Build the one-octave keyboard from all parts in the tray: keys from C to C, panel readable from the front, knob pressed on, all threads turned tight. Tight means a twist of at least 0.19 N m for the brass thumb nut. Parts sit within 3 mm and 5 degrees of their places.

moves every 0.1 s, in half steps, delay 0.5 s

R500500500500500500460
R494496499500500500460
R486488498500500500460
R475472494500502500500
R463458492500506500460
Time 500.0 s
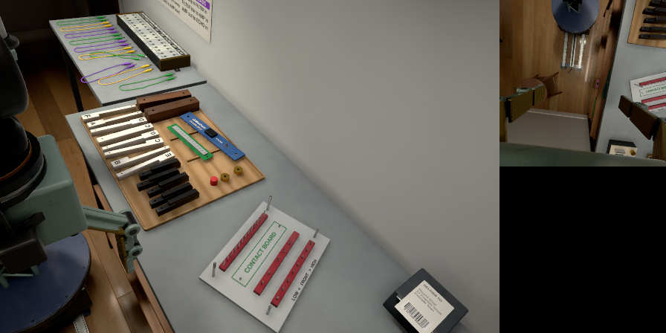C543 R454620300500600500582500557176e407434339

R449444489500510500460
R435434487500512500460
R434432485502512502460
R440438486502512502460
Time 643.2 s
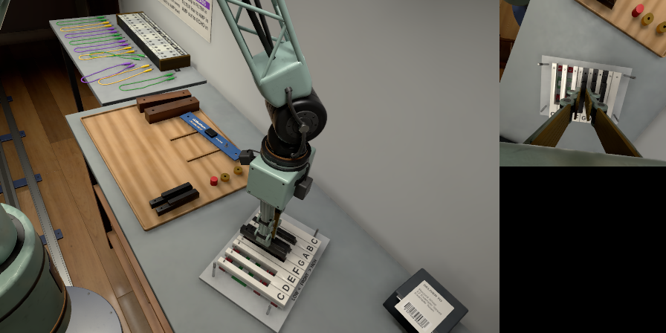C543 R535658360503600498554500584012e463479352

R500510500500500502500
R502510498
R502510498501500504500
R500512498503500505500
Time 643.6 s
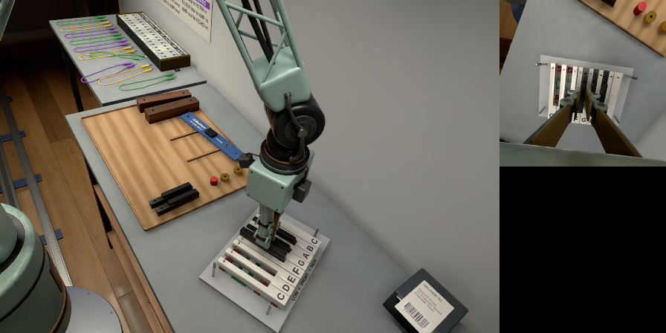C543 R535661360503600498554500584012e465480353

R500512498
R500512498
R500508500
R500506500
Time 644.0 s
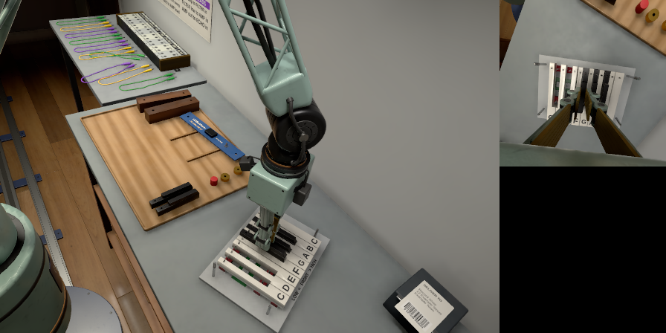C543 R536663360502600498554500584012e467481353

hold
hold
R500502500500500500510
R500502500500500500504
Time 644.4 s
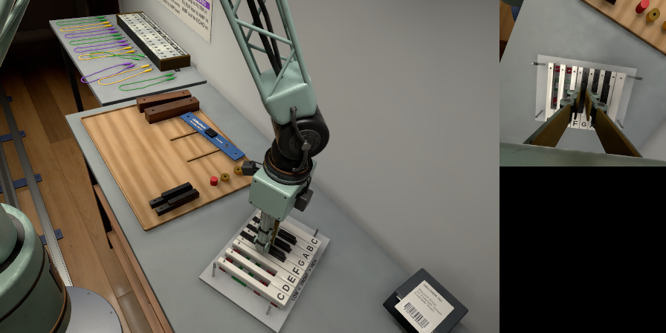C543 R536665360500600500554500584012e470483352

hold
hold
hold
hold
hold
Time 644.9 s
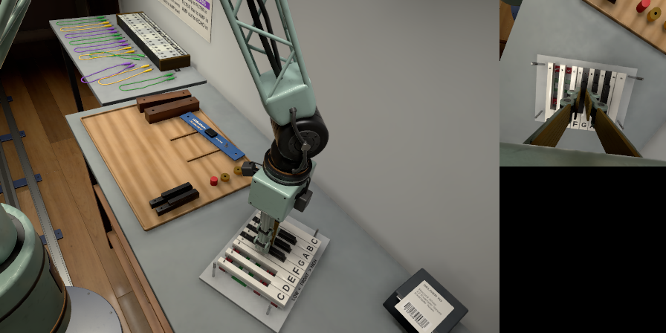C543 R536666360500600500554500584012e470483352

hold
R500486500
R496470501
R480458513500496500500
R461456526500488500500
R434462544500470500500
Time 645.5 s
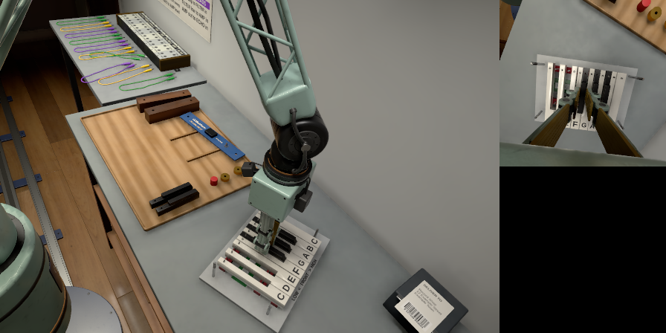C543 R536666360500600500554500584016e471483352

R413472557500450502500
R402486567500438502500
R399494568502432502503
R395498568501428504500
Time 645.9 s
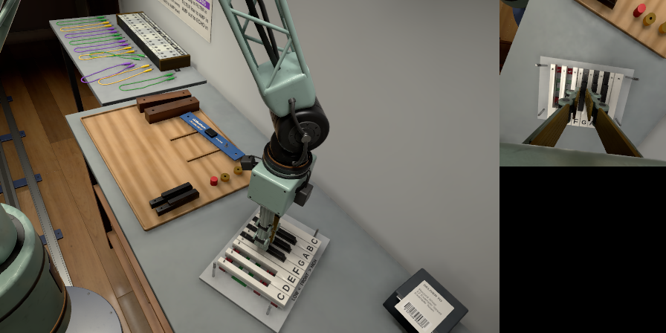C543 R534661361500600500553500585016e466480352

R397500568501428504500
R397502568503430505500
R398506566503432505500
R404512563503440507500
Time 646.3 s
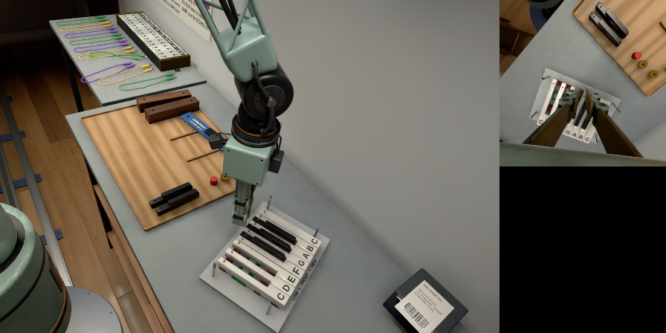C543 R518654372502600499524501597016e451473358

R415518557503452507500
R434526544503470505500
R450532532503486505500
R475532518
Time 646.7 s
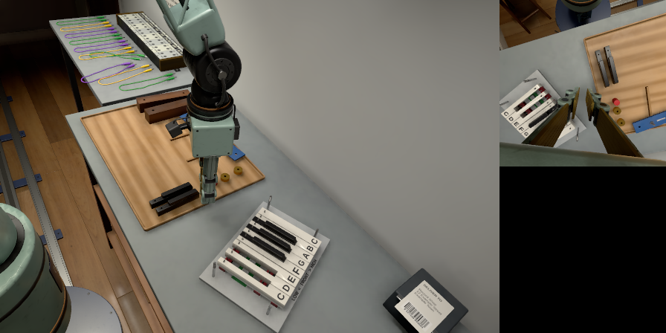C543 R496654387502600499473502596019e438468365

R491526507
R500514500
hold
hold
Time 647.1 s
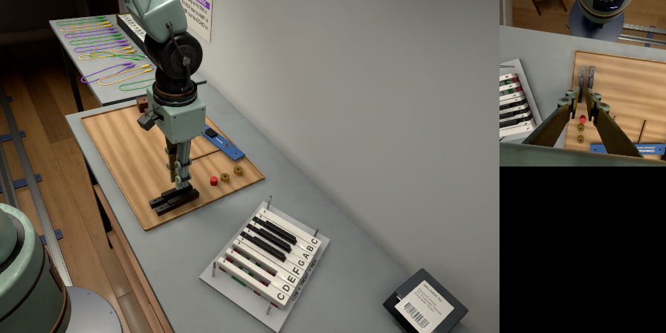C543 R478658398502600498441503581019e432467372

hold
R502506500
R502514502
R502522502
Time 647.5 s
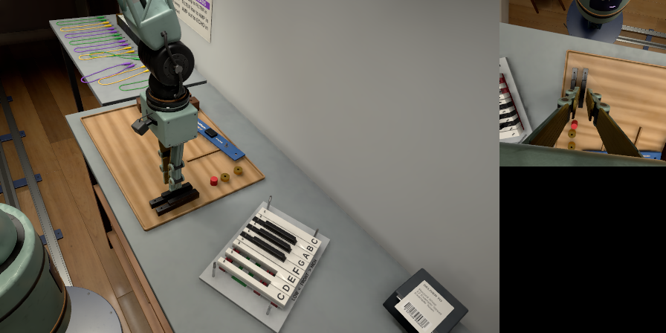C543 R475663401501600499439501579019e435470376

R500524500
R500522500
R498520500
R500512500
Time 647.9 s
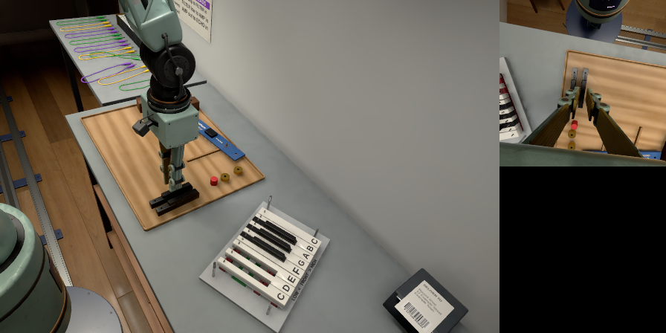C543 R475663401500600500439500580019e436470376

R500508500
hold
hold
hold
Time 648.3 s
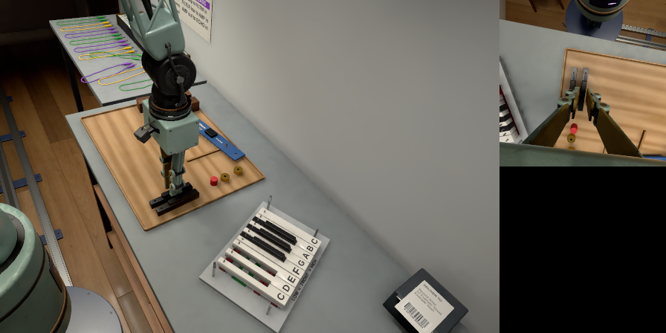C543 R475668401500600500440500580019e441473379

R500502500502500500489
hold
hold
hold
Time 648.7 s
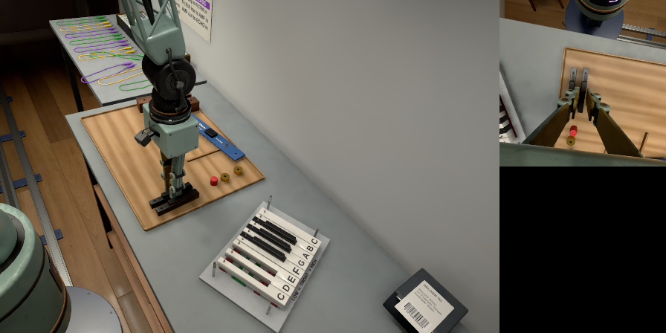C543 R475670401500600500440500580019e443474381

hold
hold
hold
hold
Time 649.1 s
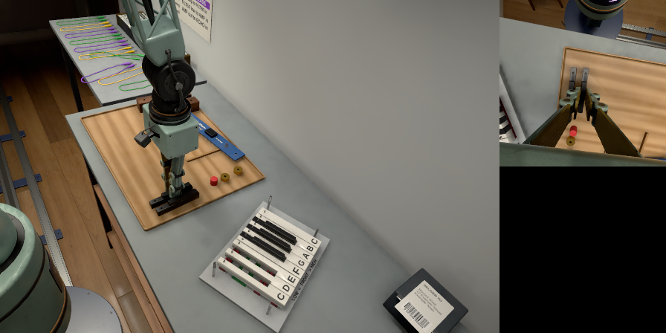C543 R475670401500600501440499580012e444474380

R500486500
R500470498
R505446495500502500500
R514432488500508500500
R529428472500520500500
R548438457500534500500
R566454442498548500500
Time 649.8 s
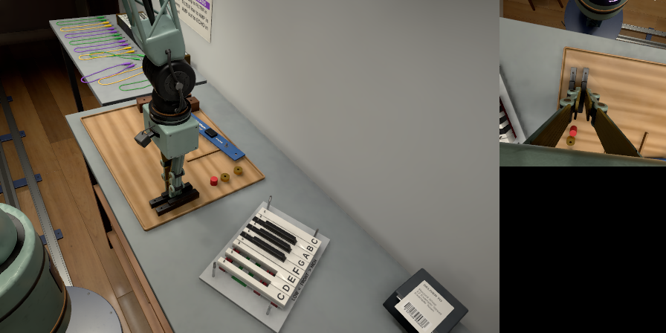C543 R475670401500600501440499580012e443473380

R579466430496558497500
R588480421496562497500
R589490418497564495500
R591498416495564495500
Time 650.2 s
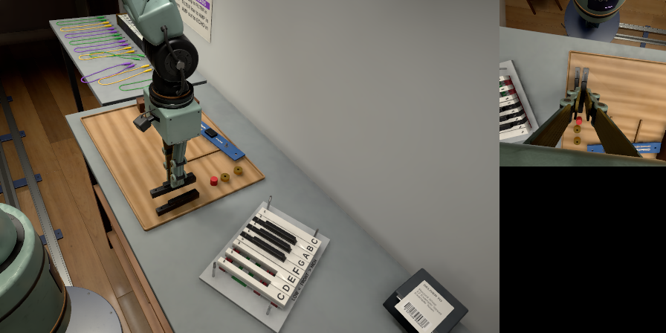C543 R478656398500600501445499584012e431467370

R591502418493564495500
R591506416493564495500
R589510418493560495500
R582514424495550495500
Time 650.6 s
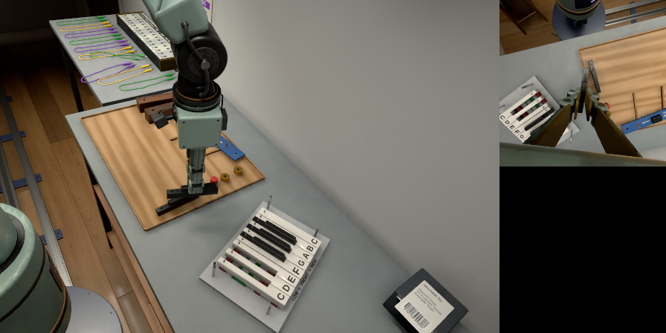C543 R493648384500600503481497598012e432465360

R572520433494536497500
R555528448494520497500
R540536466495510495500
R521534483
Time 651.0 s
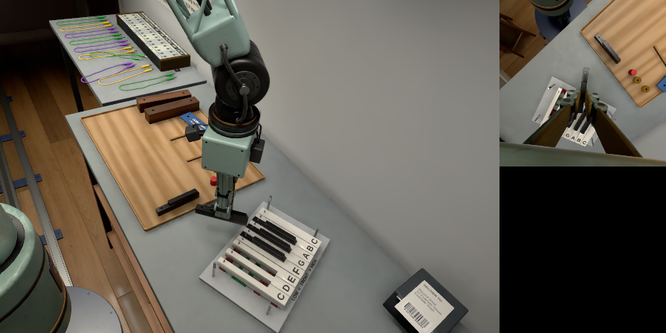C543 R510648369501600502522498598012e442469353

R507526493
R500514498
R498506500500500500500
hold
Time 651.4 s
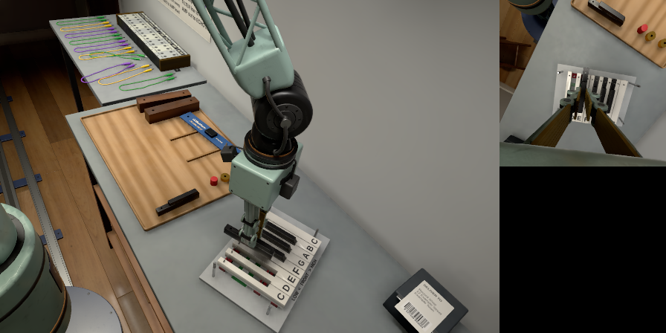C543 R527652353501600500553499585012e454474348

hold
hold
R502502498
R502504498
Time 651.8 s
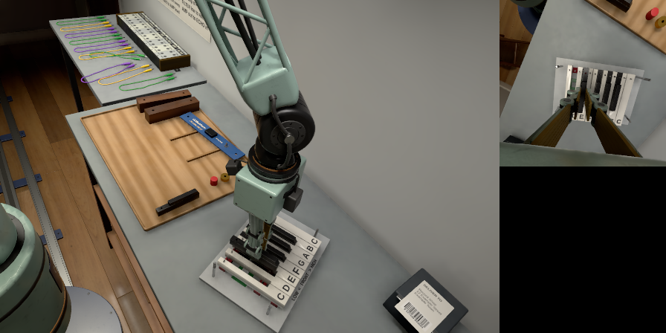C543 R530657351504600498554500584012e459476348

R502508500
R500510500
R500510500
R500508500
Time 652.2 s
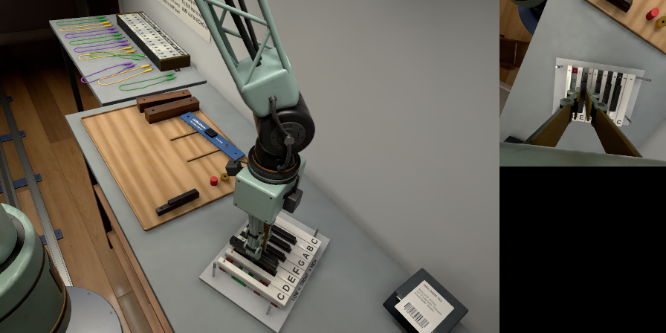C543 R529657351503600498554500584012e459476348

R500508500
R500510500
R500510500
R500510500
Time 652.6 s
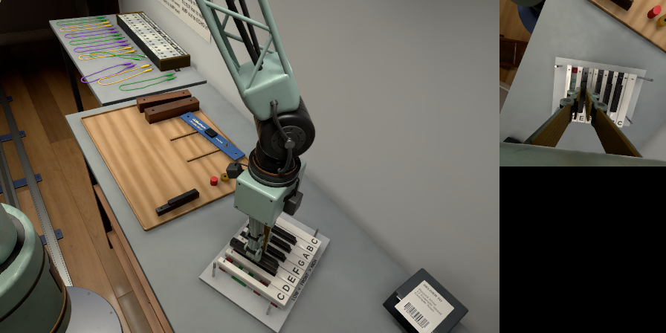C543 R530659351503600498554500584012e461477348

R500510498502500502500
R502512498503500505500
R502512498503500505500
R500512500
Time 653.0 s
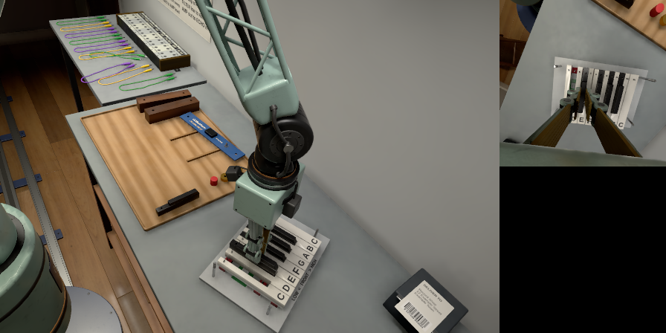C543 R530661351503600498554500584012e462478348

R500510500500500500500
R500508500
R500506500
hold
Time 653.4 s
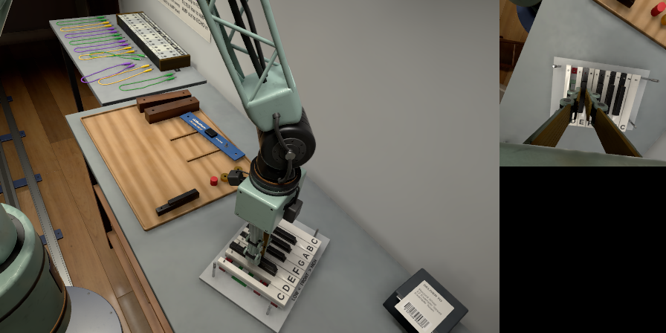C543 R530664351501600500554500584012e465479347

hold
R500500500
hold
hold
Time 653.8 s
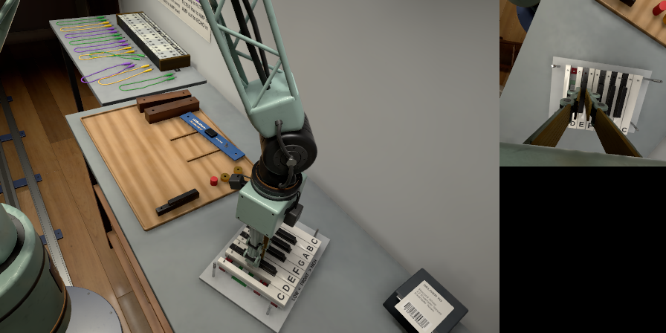C543 R530666351500600500554500584012e467481347

hold
R500500500500500500510
R500500500500500500504
hold
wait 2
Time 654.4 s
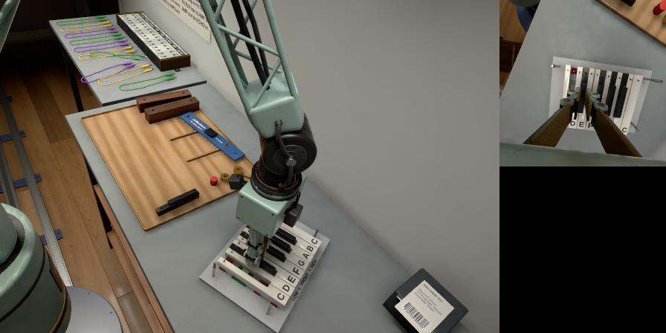C543 R530666351500600500554500584012e467481347

hold
hold
hold
R500488500
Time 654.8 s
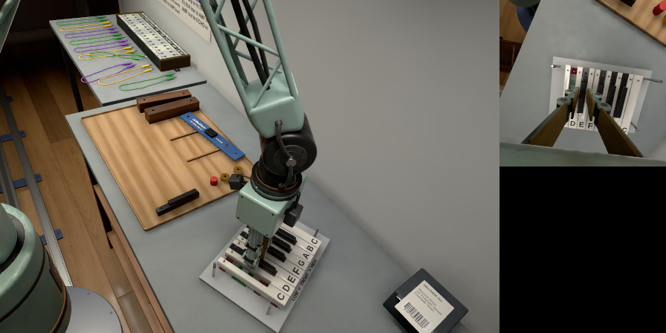C543 R530666351500600500554500584017e468481347

R498476502
R488464512500498500500
R473462526500490500500
R450466544500472500500
R431474559500454502500
R419484572500438502500
R414490577502430502504
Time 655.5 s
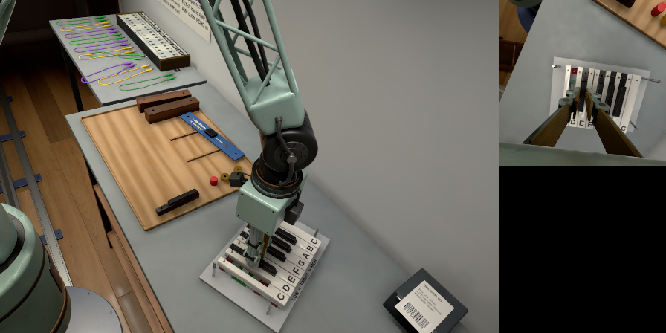C543 R530663351500600500554500584016e465480347

R412496579502426502500
R410500576501424504500
R412504577503426505500
R414508575503428505500
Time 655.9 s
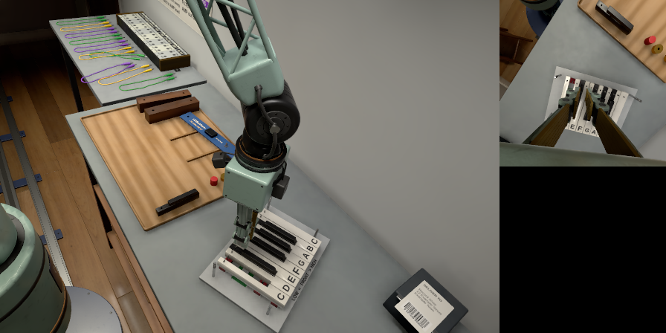C543 R520656360501600499537500593016e454474351

R421512570503440505500
R431516561503454505500
R446522546505472505500
R462528532505486505500
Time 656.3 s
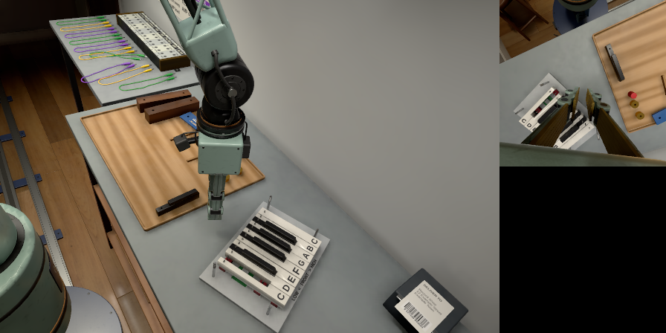C543 R502655376502600498485502599020e442469360

R481528517
R492524509
R498514502502500502500
hold
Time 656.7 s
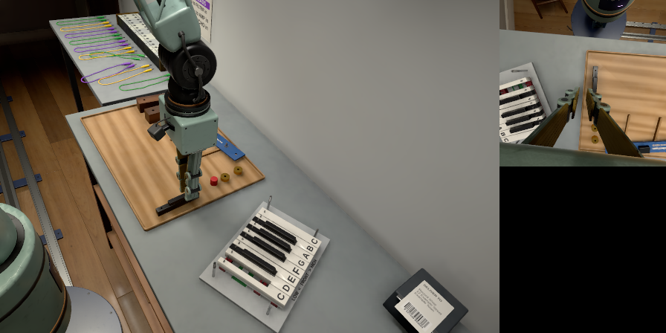C543 R485657391502600498444503583020e435468368

hold
hold
R500506500
R502512500502500500500
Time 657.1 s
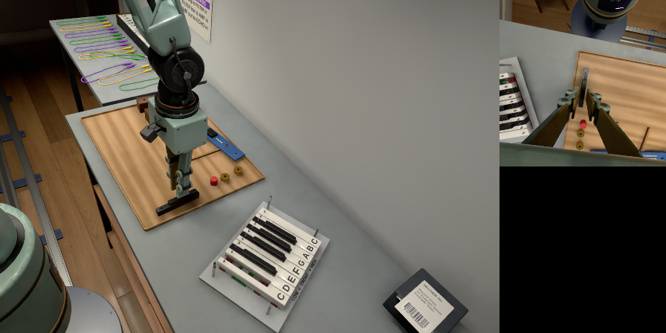C543 R480662395500600499439501579020e438470373

R502520500
R500524500
R500524500
R500520500
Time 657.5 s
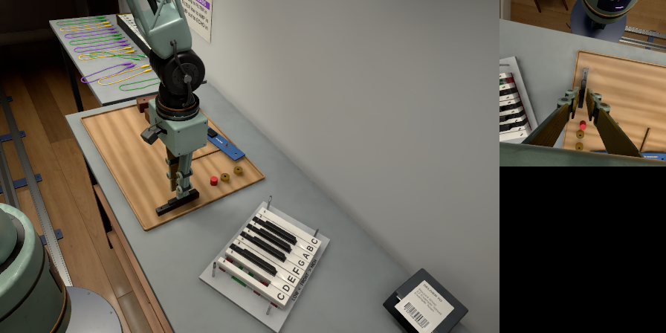C543 R480663395500600500438500579020e439470373

R500512500
R500508500
R500504500
hold
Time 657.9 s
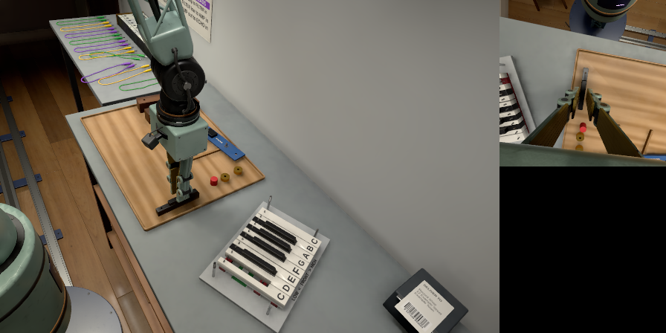C543 R480667395500600500439499579020e443472375

hold
R500500500500500500488
hold
hold
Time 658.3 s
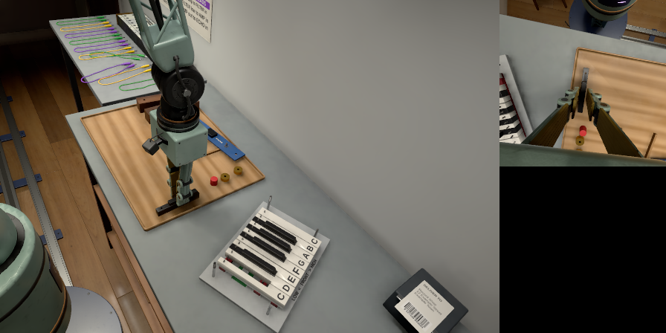C543 R480670395500600500438500579020e446474376

hold
hold
hold
hold
hold
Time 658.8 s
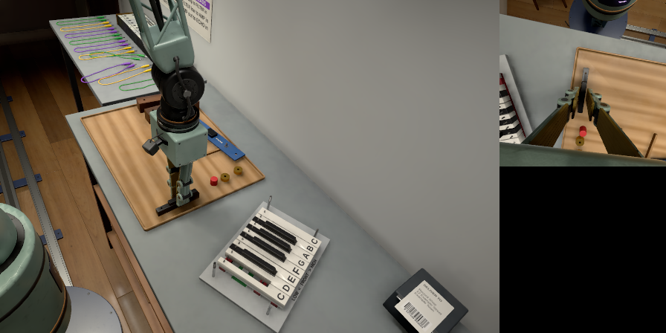C543 R480670395500600500438500579020e447474376

R500486500
R500468498
R506442491500506500500
R517428483500514500500
R533428463500530500500
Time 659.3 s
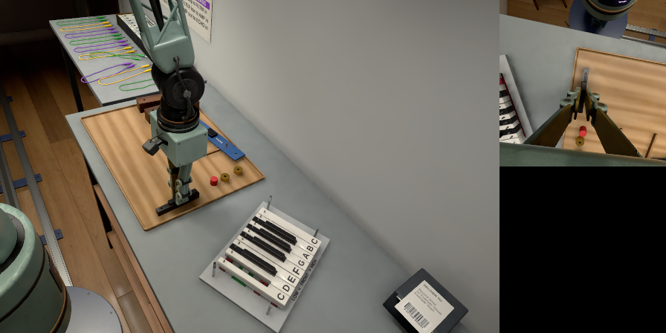C543 R480670395500600500438500579012e447474377

R550442445500544500500
R567458426498560500500
R579472414496568497500
R585486407494572497500
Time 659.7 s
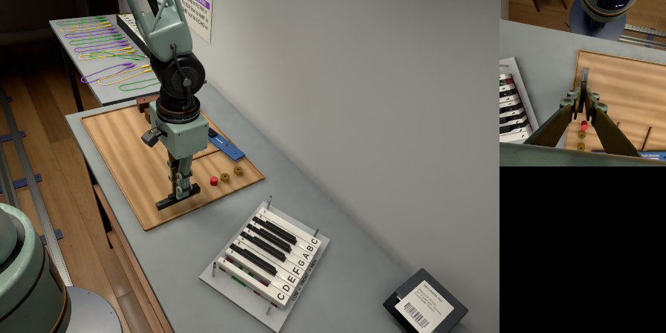C543 R481662394500600501441500581012e440470372

R585494403495574495500
R585502403495574495500
R583506404493572495500
R580512410492562497500
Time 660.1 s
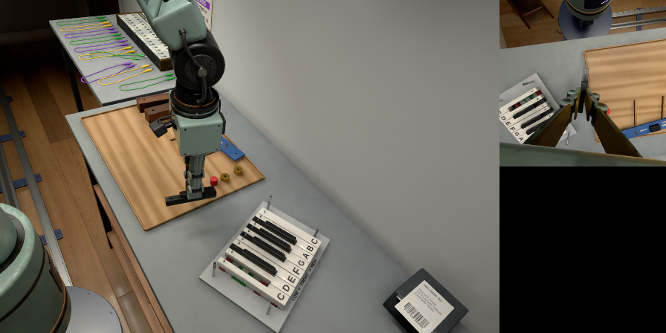C543 R492650382500600503472497596012e432466360

R572518421492550497500
R557528437493532495500
R540534454495516495500
R520532475
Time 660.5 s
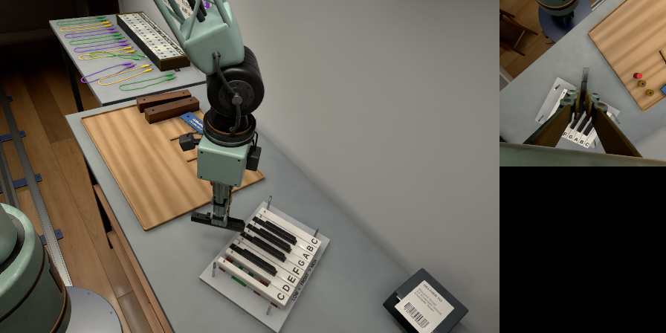C543 R508648364501600503519497598012e440468351

R508526491
R500516500
hold
hold
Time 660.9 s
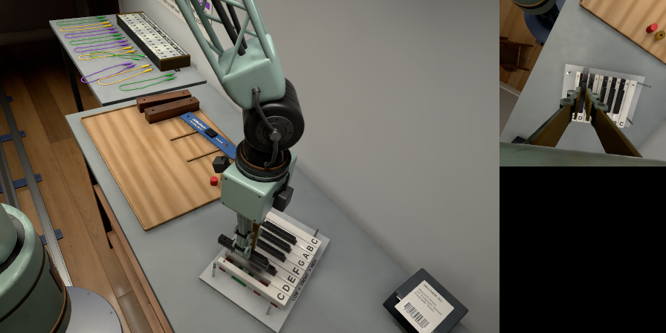C543 R524653347502600500553499585012e451472345

hold
hold
R500502500
R500506500
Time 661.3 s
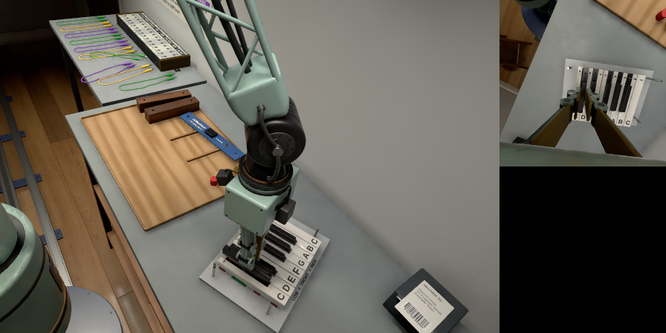C543 R525657345503600498554500584012e457475344

R500510500
R500510500
R500510500
R500512500
R500512500
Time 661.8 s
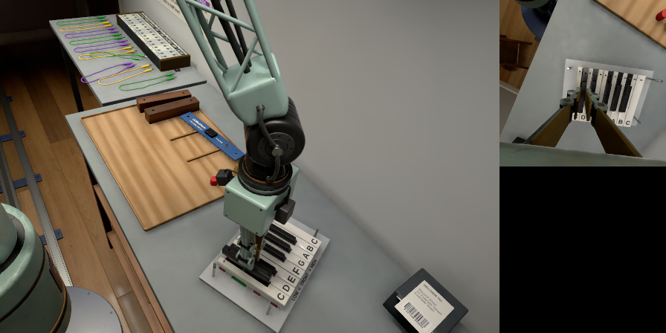C543 R525658345503600498554500584012e457475344

R500512500
R500510498500500502500
R502512498502500502500
R502510498503500505500
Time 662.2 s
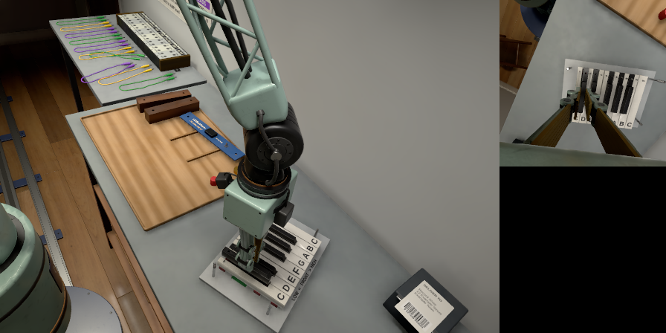C543 R525660345503600498554500584012e459476344

R502512500
R500512500502500502500
R500512500
R500510498
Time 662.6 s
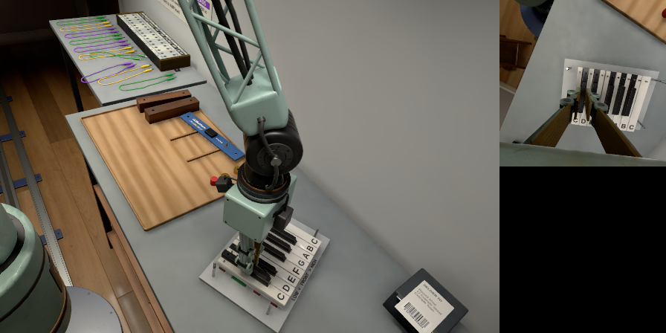C543 R525662345503600498554500584012e461477344

hold
R498502500500500500500
hold
hold
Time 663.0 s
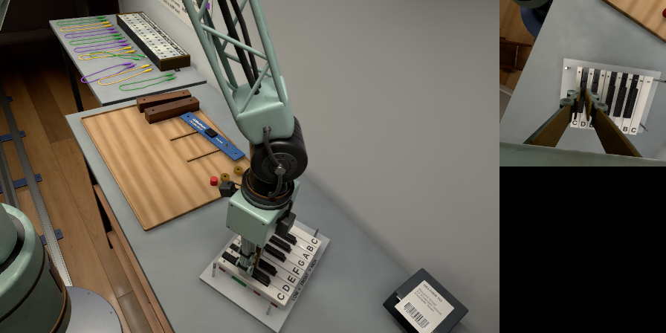C543 R526665344500600500554500584012e465479343

R500502500500500500510
R500502500500500500504
hold
hold
R500500500
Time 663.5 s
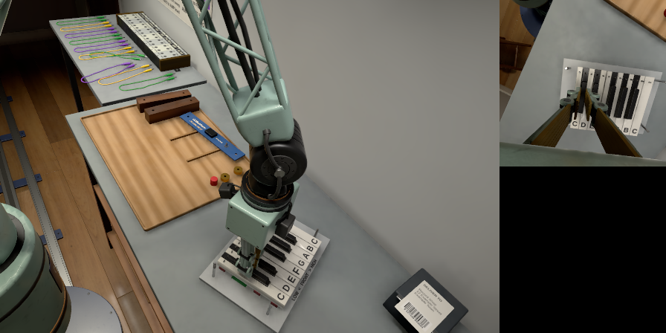C543 R526666344500600500554500584012e465479343

hold
hold
hold
R500486500
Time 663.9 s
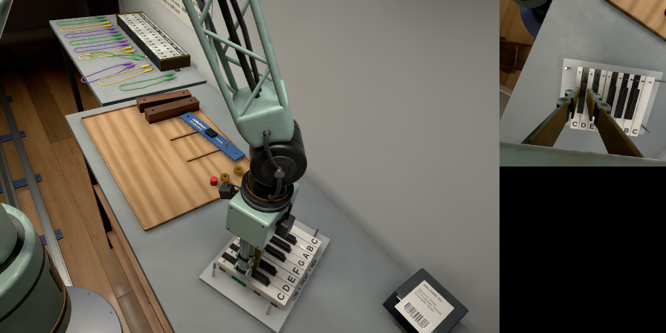C543 R526666344500600500554500584017e466480343

R499470504
R491452519
R483446540500498500500
R468450570500492502500
R460464595500488502500
R453480610500482502500
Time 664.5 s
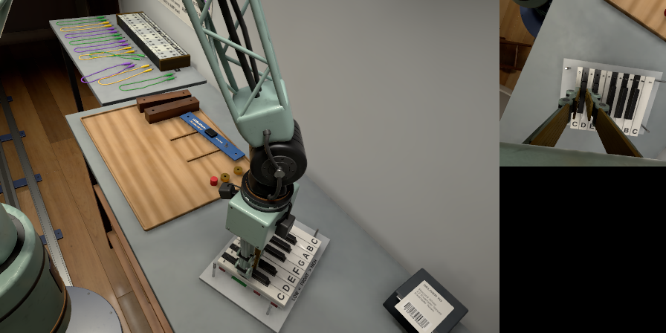C543 R526666344500600500554500584016e465479343

R451488613502476500532
R450498617504472503500
R448500617504470503500
R448502617506468503500
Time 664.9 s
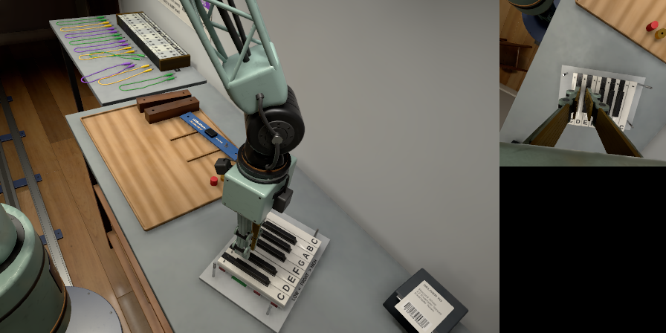C543 R522654352501600500552500585016e454473347

R448500617506466503500
R450502615506468503500
R450502617506468503500
R450502617506468503500
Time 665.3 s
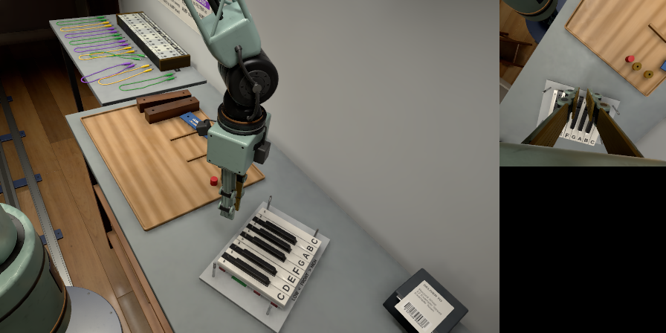C543 R512651376501600498538502592026e445471359

R450502617506468503500
R448500619505468505500
R448502619505466505500
R448502619506466503500
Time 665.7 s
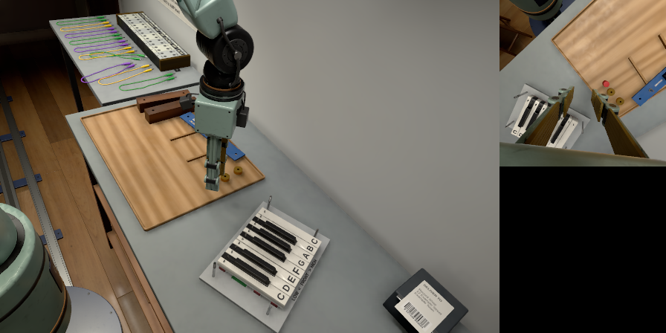C543 R501651400501600497516502599048e440470371

R448502617506468503500
R448500617506468503500
R450502617505468505500
R448504619505468505500
